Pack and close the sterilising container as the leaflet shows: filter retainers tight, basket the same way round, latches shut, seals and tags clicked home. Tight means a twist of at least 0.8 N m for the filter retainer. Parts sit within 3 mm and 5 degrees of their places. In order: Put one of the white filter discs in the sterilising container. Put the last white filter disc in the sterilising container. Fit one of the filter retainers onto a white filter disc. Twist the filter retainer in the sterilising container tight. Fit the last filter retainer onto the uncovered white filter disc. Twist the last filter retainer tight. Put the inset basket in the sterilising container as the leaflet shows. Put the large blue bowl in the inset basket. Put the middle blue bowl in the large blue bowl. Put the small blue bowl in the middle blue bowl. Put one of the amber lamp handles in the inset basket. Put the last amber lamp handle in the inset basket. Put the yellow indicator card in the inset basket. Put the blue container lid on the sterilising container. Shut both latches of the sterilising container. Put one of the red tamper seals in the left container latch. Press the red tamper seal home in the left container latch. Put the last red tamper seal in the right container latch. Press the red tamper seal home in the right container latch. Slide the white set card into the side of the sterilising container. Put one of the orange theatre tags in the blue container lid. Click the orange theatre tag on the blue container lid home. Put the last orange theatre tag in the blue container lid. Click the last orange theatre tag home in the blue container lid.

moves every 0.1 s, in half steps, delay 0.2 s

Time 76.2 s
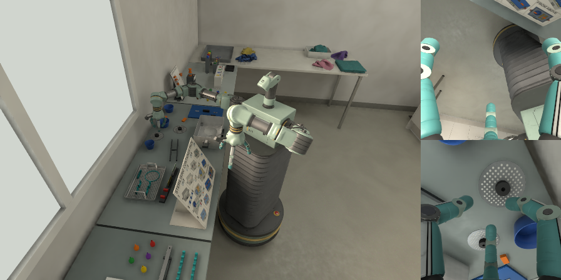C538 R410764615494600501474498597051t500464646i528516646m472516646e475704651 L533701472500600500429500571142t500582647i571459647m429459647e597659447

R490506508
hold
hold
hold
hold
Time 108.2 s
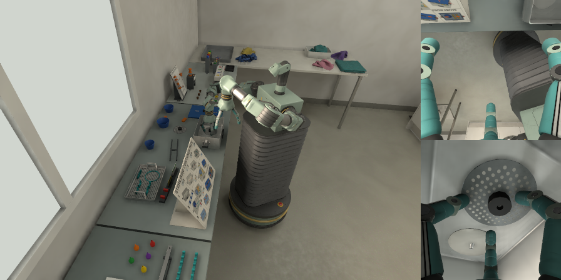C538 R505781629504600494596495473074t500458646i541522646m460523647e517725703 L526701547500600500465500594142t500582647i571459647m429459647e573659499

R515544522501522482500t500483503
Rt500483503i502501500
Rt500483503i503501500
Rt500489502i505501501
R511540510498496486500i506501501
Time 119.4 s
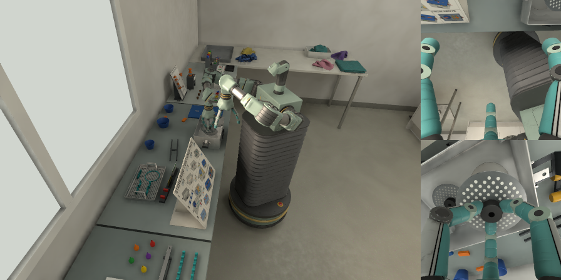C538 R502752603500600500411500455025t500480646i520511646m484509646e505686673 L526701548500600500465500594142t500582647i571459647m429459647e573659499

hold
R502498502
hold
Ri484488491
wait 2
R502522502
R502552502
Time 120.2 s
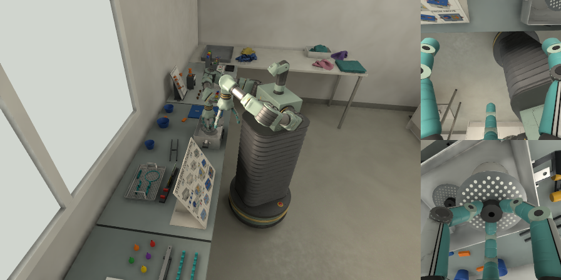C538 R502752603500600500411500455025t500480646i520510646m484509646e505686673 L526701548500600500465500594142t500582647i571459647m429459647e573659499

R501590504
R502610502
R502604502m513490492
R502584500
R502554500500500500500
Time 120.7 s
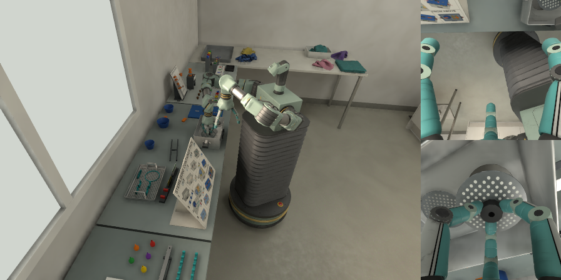C538 R502768604500600500410500455025t500480646i520510646m484509646e503694673 L526701548500600500465500594142t500582647i571459647m429459647e573659499

R504536501
R504524501
R502518500
R502510500
R502504500
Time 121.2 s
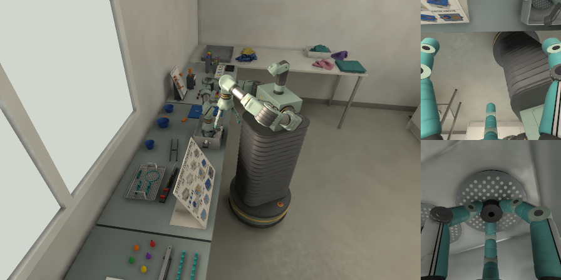C538 R502779604500600500411500455025t500480646i520510646m484509646e503703672 L526701548500600500465500594142t500582647i571459647m429459647e573659499

hold
hold
R504500501500536500500e500520502 Le498502502
R506502501500576500500
R506502501500612500500
R508502501500630500500
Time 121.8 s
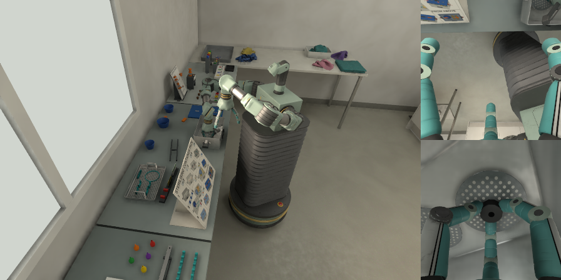C538 R502780604500600500406500465025t500480646i520509646m484509646e503704672 L526701548500600500465500594142t500582647i571459647m429459647e573659499

R508502501500638500500t501513495i483491492m512490493
R508502501502642500500
R506502499502642500500
R506500499502642500500e504546499
R506502499500642500500
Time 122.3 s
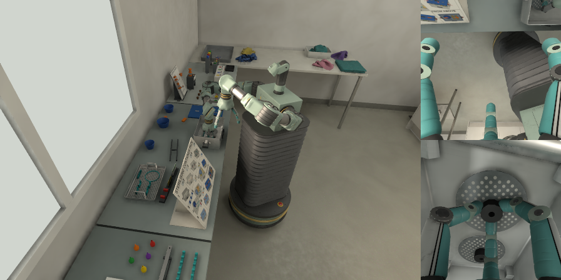C538 R503780604500600500418500557025t500480646i521509646m485510646e503711674 L526701548500600500465500594142t500582647i571459647m429459647e573659499

R506502499500642500500
R504500499500644500500
R504500499502644498500t501513494i482492491m511489493
R505500497502644498500
R502500498500642498500
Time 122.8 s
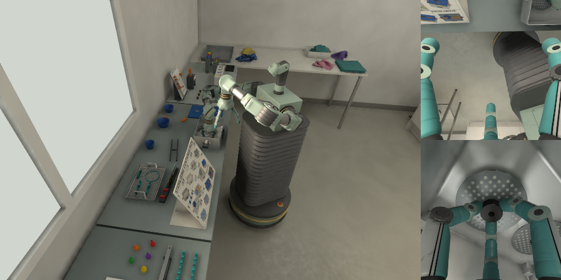C538 R503780603500600499509501600025t500479647i521509646m485509646e504720674 L526701548500600500465500594142t500582647i571459647m429459647e573659499

R502500498500642500500e512550490
R502500498500642500500
R502500498502642500500t501513494i482493491m511489493
R502500498500642498500t501513494
R502500500500640498500t501513494e507528491
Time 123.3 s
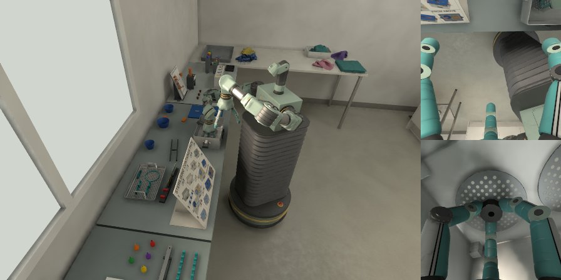C538 R503781602500600499591501541025t500479646i521509646m484509646e506729672 L526701548500600500465500594142t500582647i571459647m429459647e573659499

R502500500500638498500t501513494e503514494
R502500500500636498500t501513494e501504496
R502500502500634498500t501513494e501502496
R502500502500634498500t501513495e500502498
R502500502500634500500t501514495m511491494e500502498
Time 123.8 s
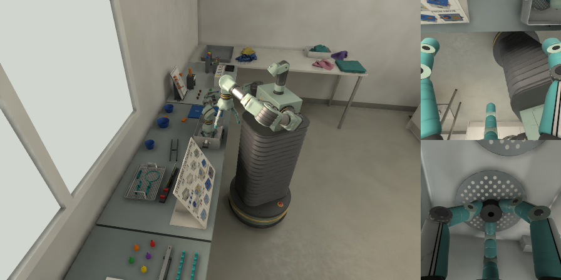C538 R502781602500600500582500442025t500479646i520509646m484508646e508734671 L526701548500600500465500594142t500582647i571459647m429459647e573659499

R502500502500626500500t501513495i482493492e498492502
R504500503500612500500t501513494e495486503
R504500503500580498500t501513494
R504498501500544498500t501513494
Rt501513494
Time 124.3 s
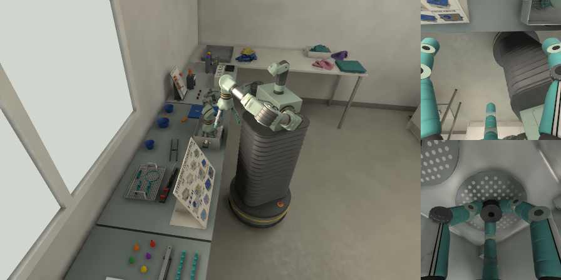C538 R502781603499600500503500400025t500479646i520510646m483508646e507733672 L526701548500600500465500594142t500582647i571459647m429459647e573659499

Rt501513494i482492491
Rt501513494
Rt501512495i484493492m511492494
R506496501t501505498i492497497m505496498
R510494501t500499500i501500500m499500500
R510490501t500498500i502501500m499501500
R508488501t500497500i503501500m498501500
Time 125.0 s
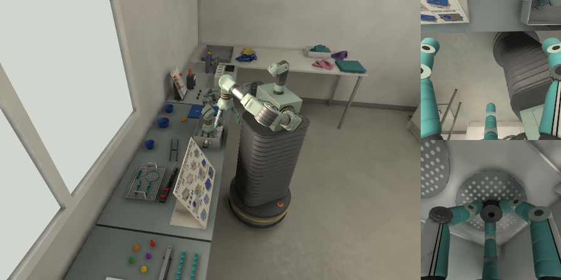C538 R502781603500600500491500400025t500479646i520510646m483508646e507733672 L526701548500600500465500594142t500582647i571459647m429459647e573659499

R506490501500474500500t500496500i504502500m498501499
R504492501500440500500t500491500i508505500m492505499
R502494500500406500500t500483500i515509500m483511498
R502496500500384500500t500480500i517511500m479513499
R502498500498374500500t500485500m486509500
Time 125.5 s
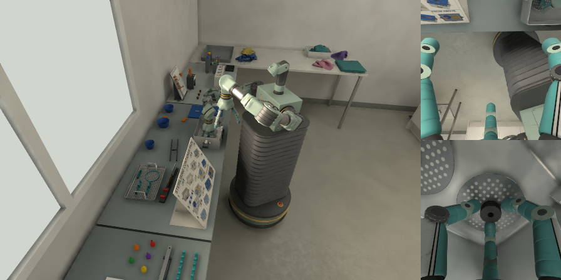C538 R503779603500600500504500400037t500474646i524513646m477512647e507731672 L526701548500600500465500594142t500582647i571459647m429459647e573659499

R502498500498370500500i507505500
R502498500500368500500t500497500
R502496500500366500500
R502496500500366500500
R502496500500368500500
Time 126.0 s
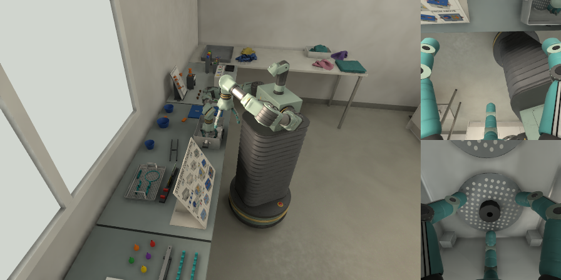C538 R503779603500600500582500443077t500454646i540523646m459523646e505722673 L526701548500600500465500594142t500582647i571459647m429459647e573659499

R502498500500368500500
R502498500500368500500
R502498500498368500500
R502496500498368500500
R502496500500368500500
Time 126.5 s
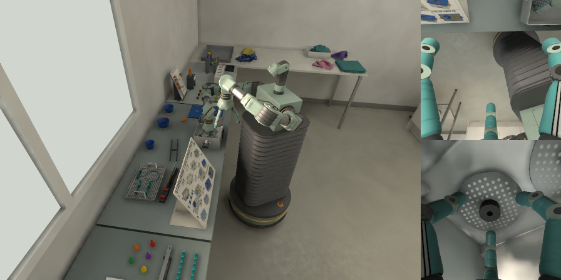C538 R503779603500600500592500539078t500453646i541523646m459524646e503714673 L526701548500600500465500594142t500582647i571459647m429459647e573659499

R502496500500366500500
R502498500500366500500
R502498500500368500500
R502498500500368500500
R502498500500368500500
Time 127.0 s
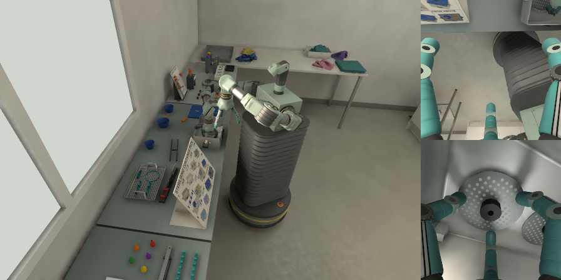C538 R503779603500600500517500599078t500453646i541523646m459524646e503706672 L526701548500600500465500594142t500582647i571459647m429459647e573659499

R502496500500368500500
R502496500498366500500
R504496501500366500500
R502498500500366500500
R502498500500368500500
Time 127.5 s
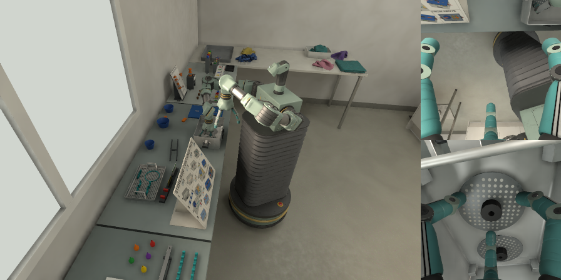C538 R503779603500600500427500568078t500453646i541523646m459524646e503699670 L526701548500600500465500594142t500582647i571459647m429459647e573659499

R502498500500368500500
R502500500500378500500
R502506500500394500500
R502514500500426500500
R502516500
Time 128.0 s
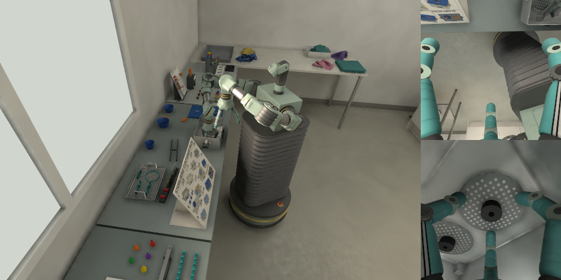C538 R503779603500600500403500476078t500453646i541523646m459524646e503694668 L526701548500600500465500594142t500582647i571459647m429459647e573659499

R504514501500486500500
Rm501501501
Ri501499501
hold
Ri502498501m502502501
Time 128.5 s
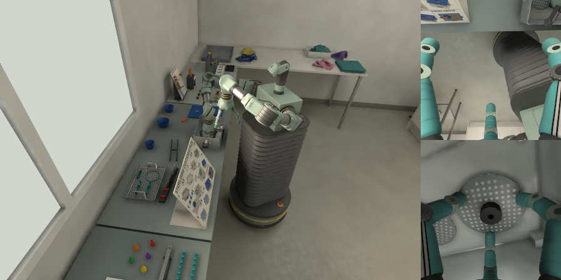C538 R503781603499600500416499446078t500454646i540524646m458523646e503693667 L526701548500600500465500594142t500582647i571459647m429459647e573659499

hold
R504514503500526498500
R504514503500564498500m502503501
R504514501500602498500i502499501m502502501
R504514501500624498500
R504514503500636498500t500500501i501501502
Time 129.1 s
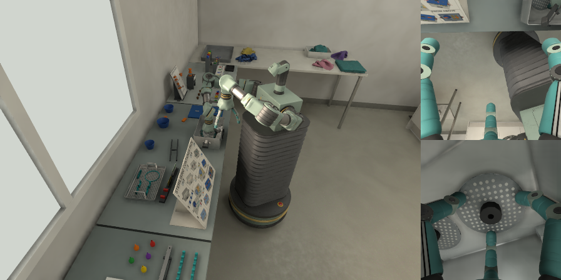C538 R502781603499600500406499465078t500453646i541522646m460525646e503694668 L526701548500600500465500594142t500582647i571459647m429459647e573659499

R504514503500642498500i501502502
R504514503498644498500t500499501i501503502m501498502
R504514503498646498500i501503501m501497501
R504514503500644498500
R503514505500644498500i501503500m501496501
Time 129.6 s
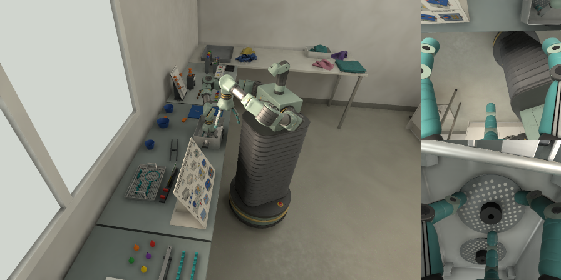C538 R502781603499600500420499560078t500453647i541522647m460527647e502699669 L526701548500600500465500594142t500582647i571459647m429459647e573659499

R503514505498644498500m501495501
R505514505498644498500t500500499i500504500m500494501
R504514503498644500500
R504514503500646500500m499495500
R502514502500646500500
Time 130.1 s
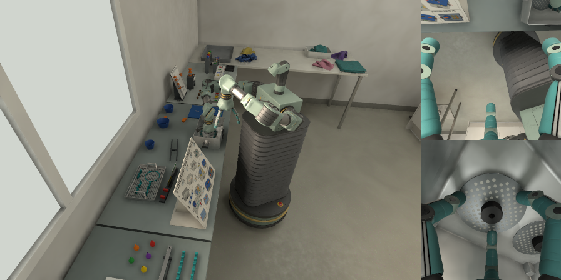C538 R503781603500600501512499599078t500454647i542523647m461524647e503706671 L526701548500600500465500594142t500582647i571459647m429459647e573659499

R502512502500646500500i499502500
R502512502500644502500i498502501m498497501
R504512503500644502500
R504512503500644502500m498498501
R504512503500644502500
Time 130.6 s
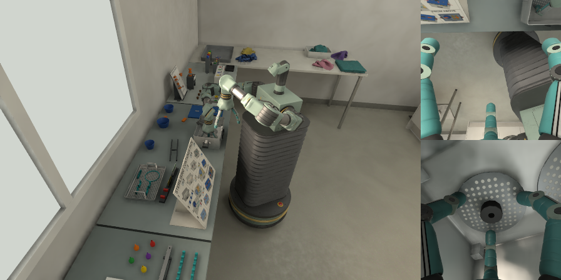C538 R503781603501600501592499538077t500453646i542524646m460522646e503714672 L526701548500600500465500594142t500582647i571459647m429459647e573659499

R504512503500644502500m498500501
R504512503500644502500
R504512503500646500500m498501501
R504512503502644500500
R502512502502634500500m499502501
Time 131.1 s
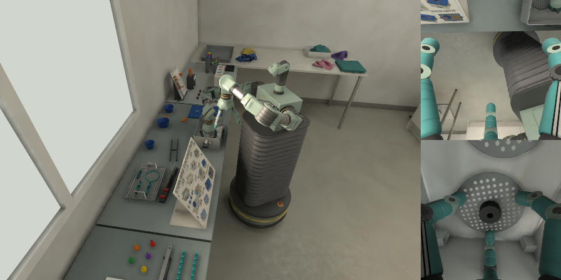C538 R503781603501600499579499439077t500453646i540523647m459521647e505723673 L526701548500600500465500594142t500582647i571459647m429459647e573659499

R502510502504618501500
R502504502502584500500e505518495
R504492503m499501501
R504488503502494500500i500503500
R502490502502448500500
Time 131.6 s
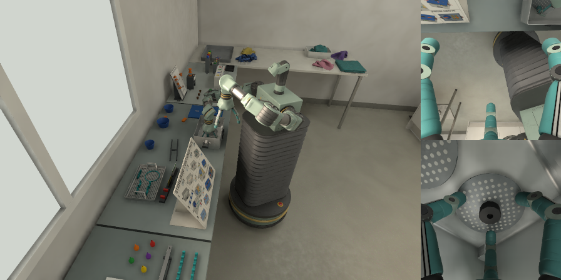C538 R503781603500600499507499400078t500453646i540524647m459524647e507731673 L526701548500600500465500594142t500582647i571459647m429459647e573659499

R502492500502408500500i501499499m501500499
R502496500500382500500i501498499
R502496500500370500500
R502496500500366500500i500499500
R502496500500364500500
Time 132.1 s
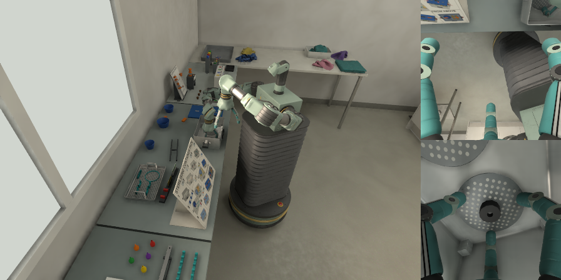C538 R503780603500600500557500418078t500453646i540524646m459524647e505725673 L526701548500600500465500594142t500582647i571459647m429459647e573659499

R502498500500364500500
R502498500500364500500
R502498500498364500500
R502496500498364500500
R502496500500364500500
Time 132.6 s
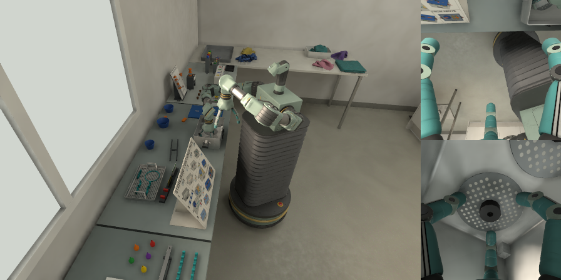C538 R503780603500600500600500505078t500453646i540524646m459524647e504716673 L526701548500600500465500594142t500582647i571459647m429459647e573659499

R504496501500364500500
R504498501500364500500
R502498500500364500500
R502498500498364500500
R502496500498364500500
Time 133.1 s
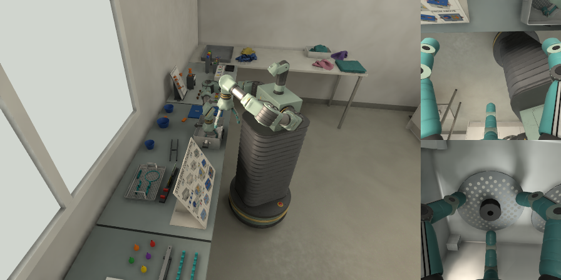C538 R503780603500600500547500588078t500453646i540524646m459524647e503708672 L526701548500600500465500594142t500582647i571459647m429459647e573659499

R502496500500364500500
R502496500500374500500
R502498500500390500500
R502498500500424500500
R502498500500460500500
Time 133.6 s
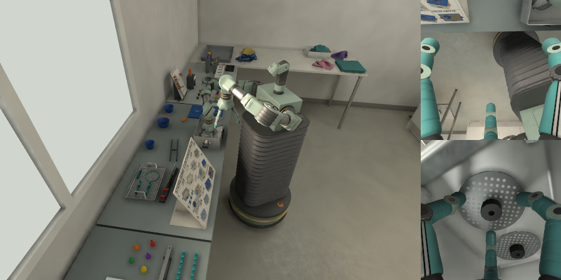C538 R503780603500600500452500588078t500453646i540524646m459524647e502701671 L526701548500600500465500594142t500582647i571459647m429459647e573659499

hold
hold
hold
R502496500500480500500i500499500m500499500
R502496500500460500500
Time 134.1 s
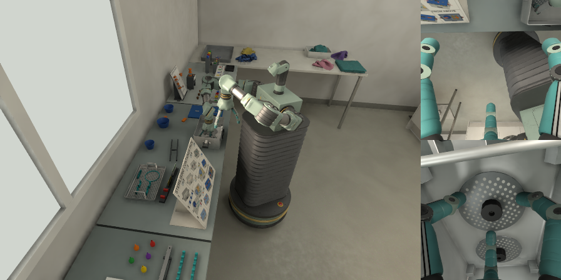C538 R503780603500600500432500573078t500453646i540524646m459524647e502699670 L526701548500600500465500594142t500582647i571459647m429459647e573659499

R502496498500448500500
R502498498500452500500
R502508498500468502500m501500500
R502518500500492500500
R502518502500532500500
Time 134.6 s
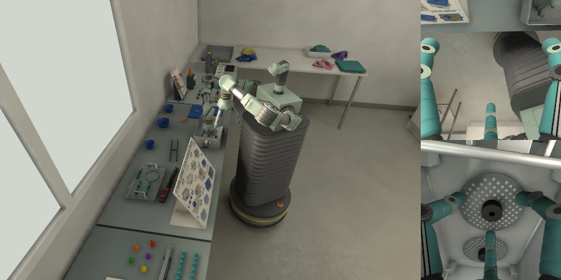C538 R503780603500600500414500551078t500453646i541523646m459523647e502698669 L526701548500600500465500594142t500582647i571459647m429459647e573659499

R502510502500572500500
R502510502500608500500
R502510502498628500500i499502501
R502510502498636500500m500498501
R503510505498638500500i498503501
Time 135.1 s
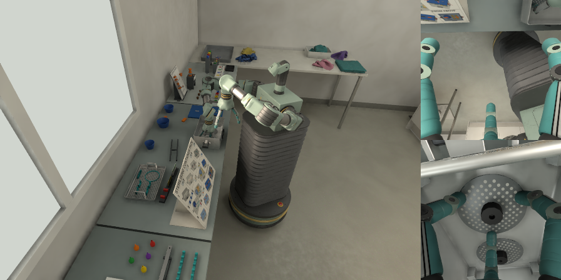C538 R503781603499600501440499580078t500453646i541521646m460525646e502700669 L526701548500600500465500594142t500582647i571459647m429459647e573659499

R503510505498640498500m501497501
R504510503498640500500i498503501
R504510501498640500500i498504501m500499501
R502510500500638498500
R502516502503626494500m499499501
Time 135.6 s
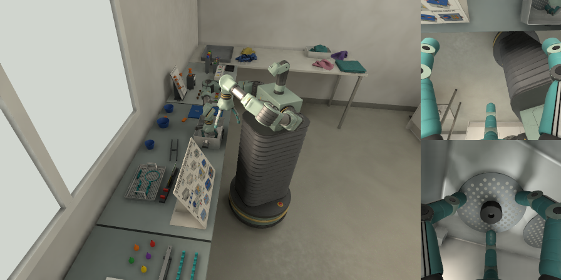C538 R503781603500600500537500593076t500454646i541523646m461523646e503707671 L526701548500600500465500594142t500582647i571459647m429459647e573659499

R502522502505612491500
R504528503506598487500i498503501
R504534503506588485500t500501500i497503501
R505540505504578486500t500501501m498499501
R507544505501568490500
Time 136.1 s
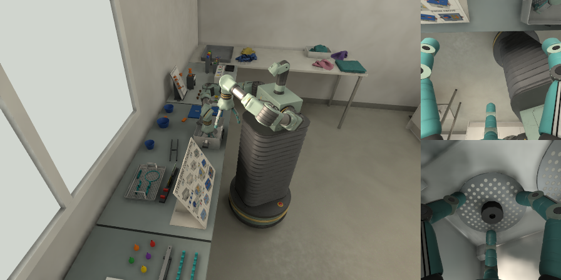C538 R502782602505600502594494533077t500453646i541523646m461523646e503714671 L526701548500600500465500594142t500582647i571459647m429459647e573659499

R509546509501564492500i495502501
R510546512501562492500i494502501m497499501
R510546514501562490500t500499503i492501501m499500500
R512544518499564490500i491501501m501501499
R513544520497566490500t500500502i494502501m502500499
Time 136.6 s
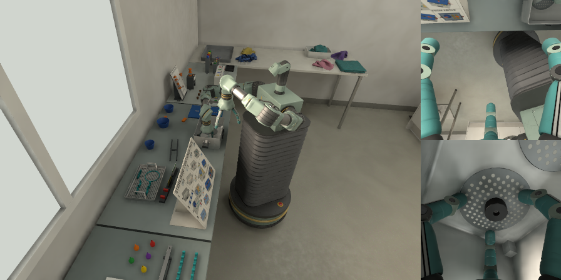C538 R501782601506600499599494488080t500455645i545524646m459522648e504719672 L526701547500600500465500594142t500582647i571459647m429459647e573659499

R513546520498568488500t500504501i492498501m503496499
R514546516500568488500t500507500i492496501m505495499
R516546516500570486500t500506500i493498501m499496499
R520546519502572486500t500504500i493500501m493499500
R523546520502574486500i492501501m489502500
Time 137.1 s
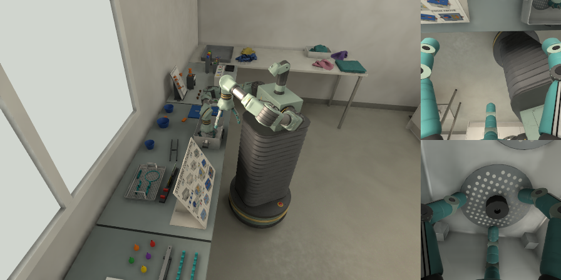C538 R500782601504600493587494451072t500454646i546523645m473520646e505723674 L526701548500600500465500594142t500582647i571459647m429459647e573659499

R527546522502576486500t500502501i493502502m487503501
R529546520502574486500i494502502m487504500
R532546519504560484500t500501501i494502502
R536546519i493503502m489504500
hold
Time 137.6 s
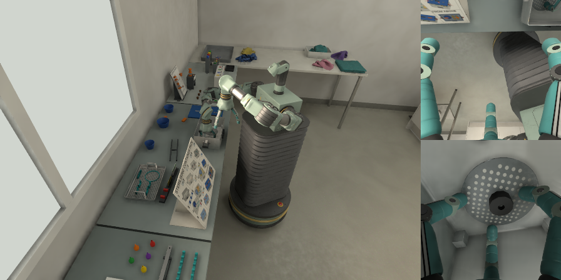C538 R498781601500599489562492422071t500456645i549521644m472518646e506726677 L525701548500600500465500594142t500582647i571459647m429459647e573659499

Rt500498502i493502502
Rm489505500
R540546518506518485500i494502502
R540544518506504485500
R538542518506488487500
R538536516506476487500
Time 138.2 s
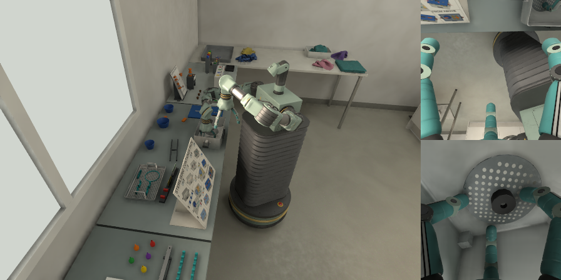C538 R498782601500599489558491419071t500458645i548523644m470517646e507727677 L526701548500600500465500594142t500582647i571459647m429459647e573659499

R536528513506474487500
R533516511504484488500
R529502510505496491500
R525490510510504497500
R523476509518506505500
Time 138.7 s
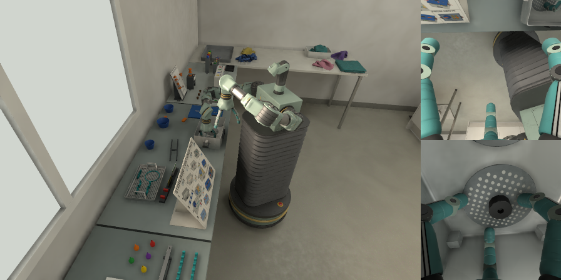C538 R500781602503600491573492432072t500456645i541526646m465518646e506725677 L526701548500600500465500594142t500582647i571459647m429459647e573659499

R515450510515506508500t500496501i498498500m494505500
R506424513m497502500
R504396513
R503378510
R501386504502500500500
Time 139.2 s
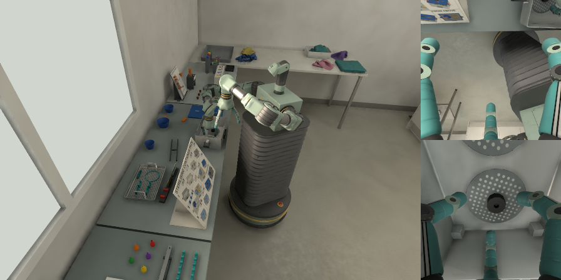C538 R503772605500600499572499430077t500454647i541524646m460523646e505719675 L526701548500600500465500594142t500582647i571459647m429459647e573659499

R504412503
R504448501
hold
R502492500
hold
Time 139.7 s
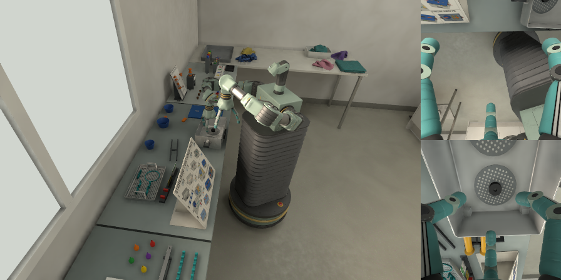C538 R503753606500600500571500430077t500453647i541523646m460523646e503705675 L526701548500600500465500594142t500582647i571459647m429459647e573659499

hold
hold
Rt500490501i508505501m492505501
Rt500468498i527516499m473516499
Rt500450488i544525490m456525490
Rt500452482i546526482m454526482
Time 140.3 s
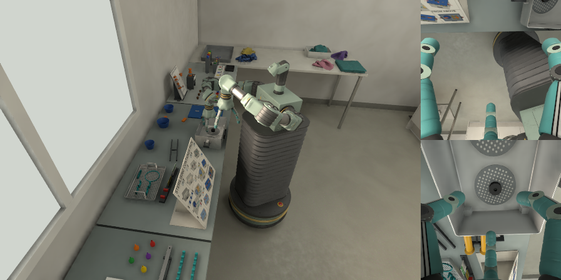C538 R503753606500600500572500430087t500448648i544525647m456525647e503704675 L526701548500600500465500594142t500582647i571459647m429459647e573659499

Rt500467482i532518482m468519482
Rt500485490
Rt500490492
Rm498501498
hold
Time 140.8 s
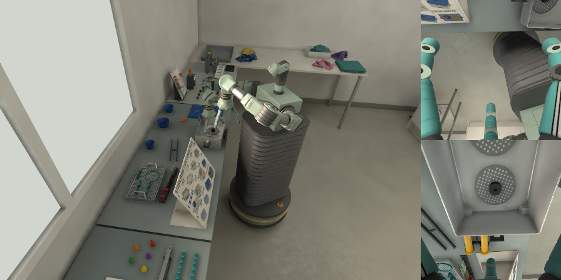C538 R503753606500600500572500430142t500395632i594554630m406555630e503704675 L526701548500600500465500594142t500582647i571459647m429459647e573659499

R499498504
R487494522
R469490550
R445484585500498500500
R428480611
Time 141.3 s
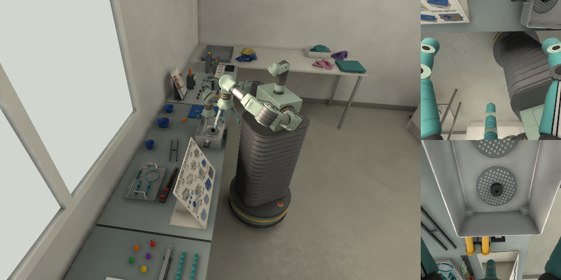C538 R502753607500600500572500430142t500391627i595555629m405555629e503704676 L526701548500600500465500594142t500582647i571459647m429459647e573659499

R415478627500496500500
R413478631
R413478631500496500500
R415478631
R417478626
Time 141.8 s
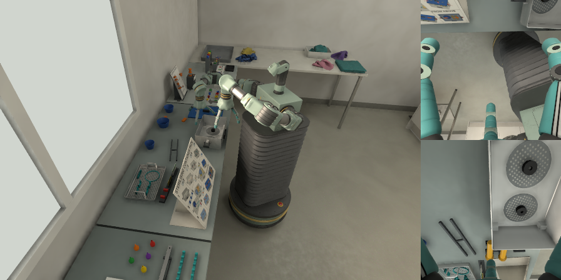C538 R485749632501600500573499432142t500391627i595555629m404555629e510700695 L526701548500600500465500594142t500582647i571459647m429459647e573659499

R424478619500498502500
R440482594
R458486569
R477490537502498500500
hold
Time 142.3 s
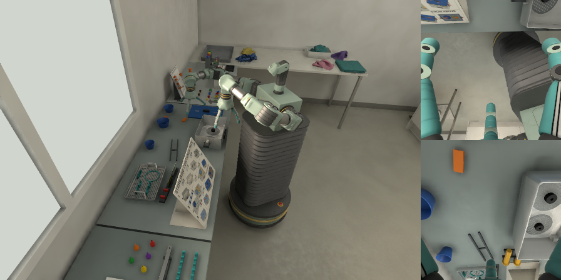C538 R468745658501600499574499433142t500391627i595555629m404555629e517696707 L525701548500600500465500594142t500582647i571459647m429459647e573659499

hold
hold
hold
hold
hold
hold
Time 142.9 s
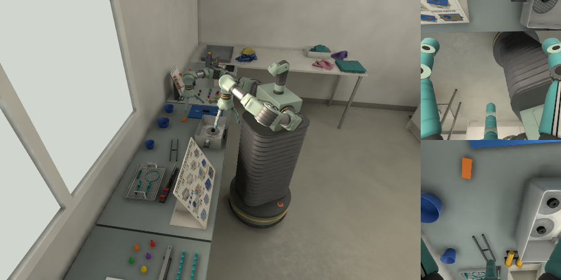C538 R466745661501600500575499433142t500391627i595555629m404555629e518695707 L526701548500600500465500594142t500582647i571459647m429459647e573659499

hold
R505498497
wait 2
R502496498
hold
B502501503
B508503512
B516506525
